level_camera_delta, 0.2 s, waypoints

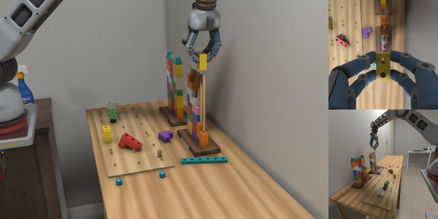R 102 230 1078, -6 96 26, 96 -1 27, 18, tips 19 -16 146, 18 17 146, -18 16 146, -18 -17 146. Camera 1386, -1 35 94, 100 4 0

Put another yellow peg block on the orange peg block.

R506506496500500500485t500512495i500483493m500484494r500516494
